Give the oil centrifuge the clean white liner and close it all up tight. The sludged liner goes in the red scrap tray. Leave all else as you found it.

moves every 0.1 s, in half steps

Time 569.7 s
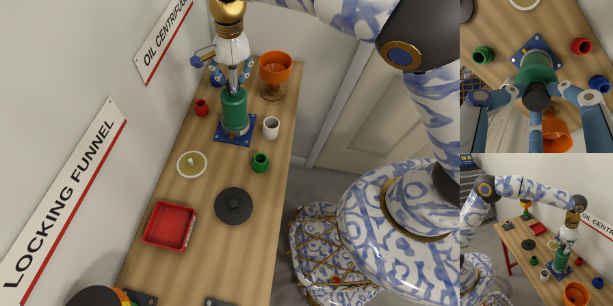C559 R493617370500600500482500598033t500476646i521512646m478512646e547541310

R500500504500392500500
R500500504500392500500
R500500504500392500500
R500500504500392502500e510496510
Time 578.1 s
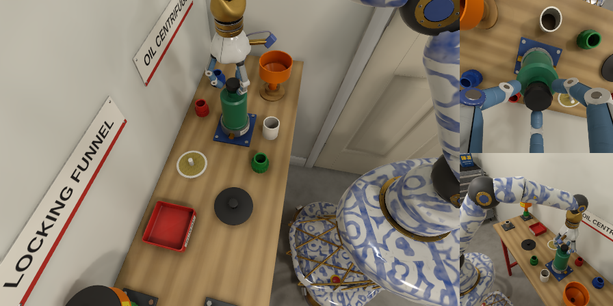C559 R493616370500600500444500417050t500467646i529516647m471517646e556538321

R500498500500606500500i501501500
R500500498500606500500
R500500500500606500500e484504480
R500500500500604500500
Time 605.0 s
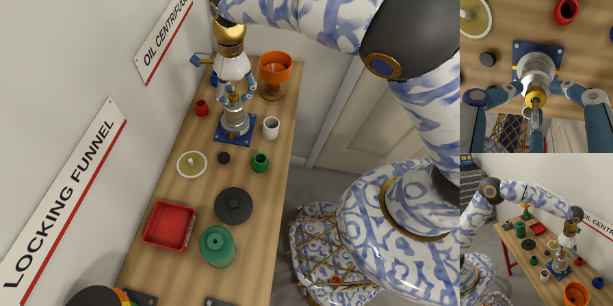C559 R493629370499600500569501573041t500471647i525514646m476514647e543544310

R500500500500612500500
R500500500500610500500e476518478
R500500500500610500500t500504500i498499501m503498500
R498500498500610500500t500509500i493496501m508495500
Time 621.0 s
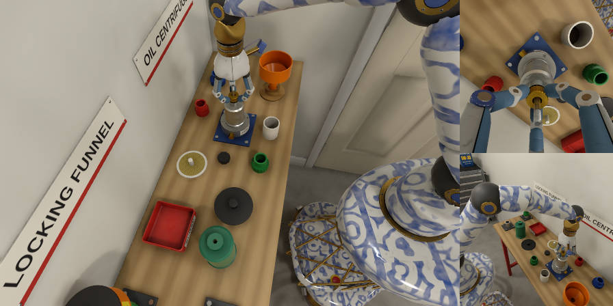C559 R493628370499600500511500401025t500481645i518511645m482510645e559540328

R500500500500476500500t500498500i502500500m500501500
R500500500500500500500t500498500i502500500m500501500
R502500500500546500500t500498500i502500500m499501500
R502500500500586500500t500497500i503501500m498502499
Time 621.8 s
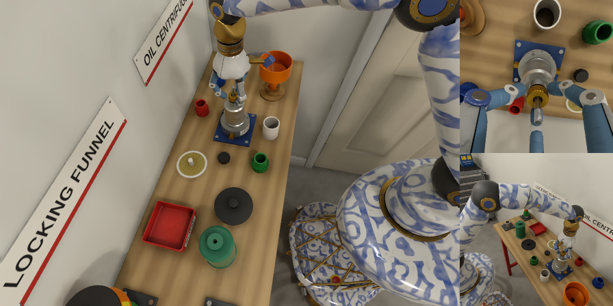C559 R493628370499600500435500424035t500475645i523512646m478513645e556540325

R500500500500606500500t500497501i502502501
R500498498500606500500m498501501
R500498498500606500500e484502478
R500500500500606500500
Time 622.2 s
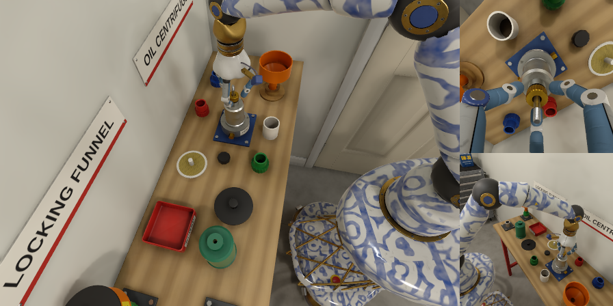C559 R493628370499600500400499494040t500472646i525514647m476514646e553540321

R500500500500606500500t500499500
R500498500500606500500
R500498500500606500500
R500498500500606500500
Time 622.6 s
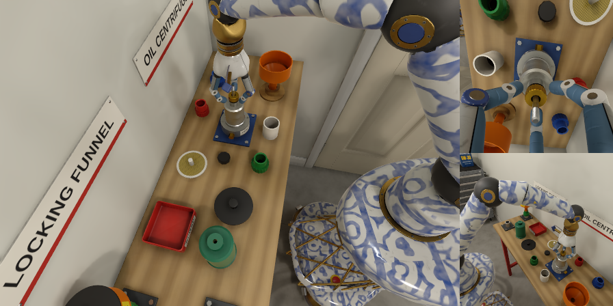C559 R493628370500600500426500567041t500471646i525514647m476514646e550541317

R500500500500604500500
R500500500500604500500
R500500500500606500500
R500498500500606500500
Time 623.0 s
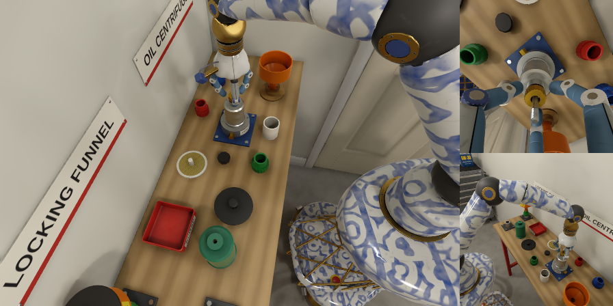C559 R493628370500600500496500600041t500471646i525514647m476514646e547542314

R500498498500606500500
R500500500500606500500
R500500500500606500500
R500498500500606500500t500503501i497498500m502499501
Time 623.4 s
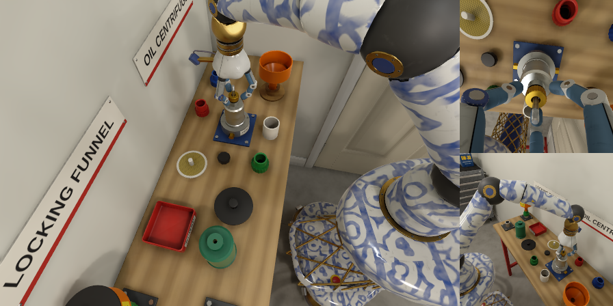C559 R493628370499600500569501573041t500471646i525514647m476514646e544544310

R500498498500606500500t500508501i492495500m506496501e480512476
R500500500500596500500t500507500i495497500m505497500
R500500500500556500500t500507498i491495497m509495497
R502500500500518500500t500503500i498499500m502498500
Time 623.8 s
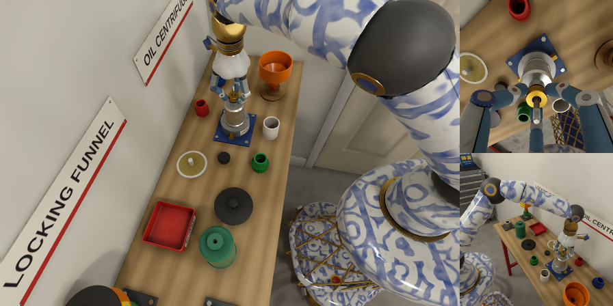C559 R493628370499600499599501517028t500479647i519511646m481512647e540546307

Rt500503499i496498499m504497499
Rt500511496i487493494m513492494
R500500500500490500500t500518491i478488487m522487487
R500500500500452500500
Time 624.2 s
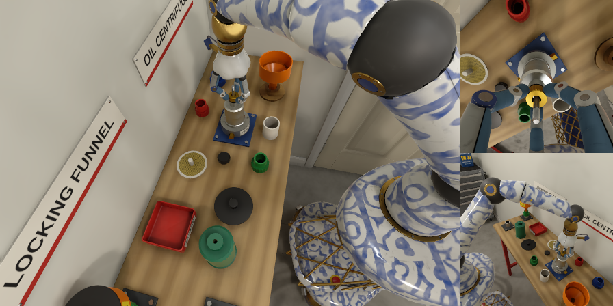C559 R493628370499600500599501517025t500480646i518509646m482511646e540546307

R500498500500414500500t500514493i482490490m518489490
R500498500502396500500m518490490
R500498500502394500500t500516492i480488488m521489488
R502498500500394500500t500518491i478487486m524488486
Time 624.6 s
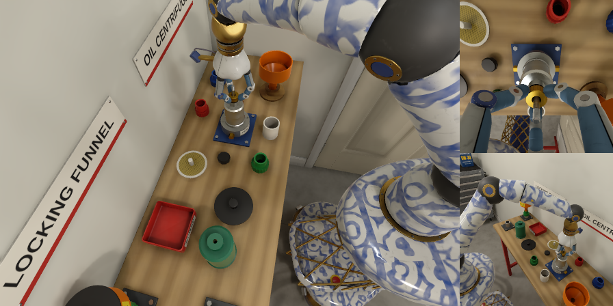C559 R493628370500600500562500578023t500481646i516510646m482510646e544543310

R502498502500394500500t500519490i477486485m525487485
R502498502500394500500m525488485
R502498502500394500500
R500498502500394500500
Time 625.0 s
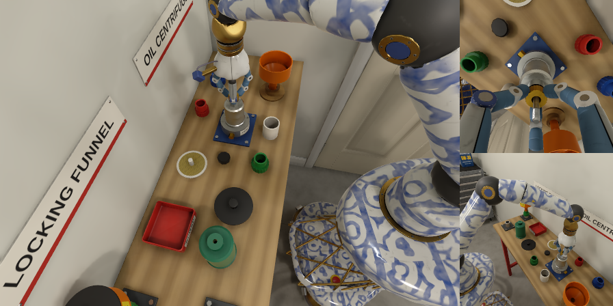C559 R493627370499600500487500599023t500481646i516510646m482510646e548541314

R500498502500394500500
R500498502500394500500
R502498504500394500500
R500498504500394500500
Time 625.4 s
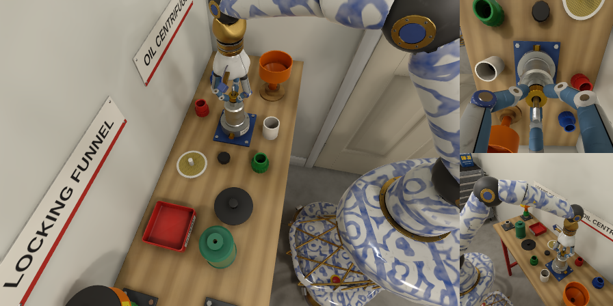C559 R493627369500600500420500560023t500481646i517509646m482510646e551540318

R500498504500394500500
R500498504500394500500
R500498502500394500500
R500496502500394500500
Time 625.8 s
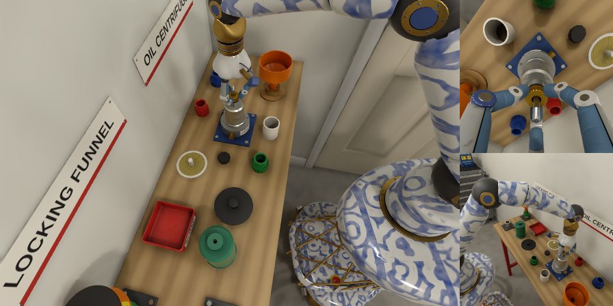C559 R493627369500600500401500485023t500481646i517509646m483510646e554540321

R500496502500394500500
R500496504500394500500
R500496504500394500500
R500494502500394500500
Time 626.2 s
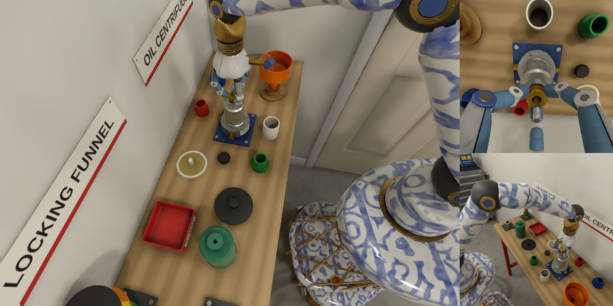C559 R493627370500600500442500419023t500481646i517509646m483511646e556539325

R500494502500396500500
R500498500500394500500
R500500500500404500500
R500498500500442500500
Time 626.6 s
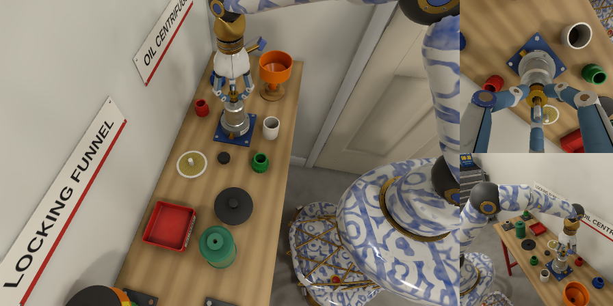C559 R493626370500600500514500401023t500481646i517509646m483511646e559539328

R500498500
Rt500515492i480488488m520489488
Rt500512494i484490491m517491491
R502496500
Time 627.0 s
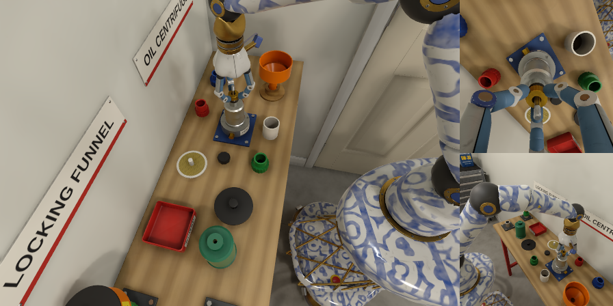C559 R493626370499600500523500403023t500481646i517509646m483511646e559539329

R500484500
R500470500t500513494
R500456500
R502446500
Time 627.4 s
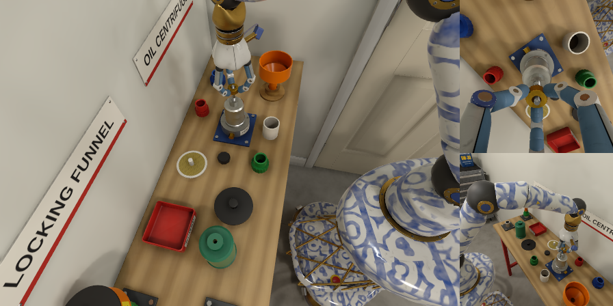C559 R493619370499600500522501403024t500481646i517509646m483511646e560538328

R502444498498502500500t500515493i481489489m519489489
R500450490498506500500t500517492i479488487m521488487
R500472468500510500500t500519491i476487485m524487485
R501498444500514500500
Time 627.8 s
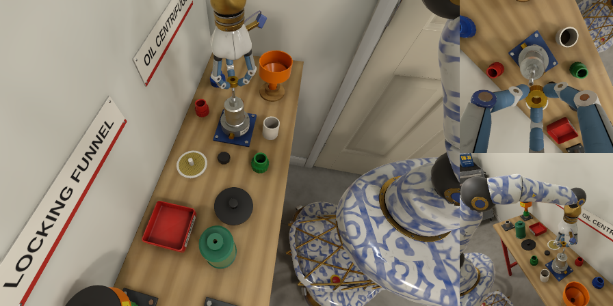C559 R493611365499600500517500401023t500481646i517509646m483510646e562536325

R503526424500518500500
R503550414500520500500
R503566414500520500500
R501572418498518500500
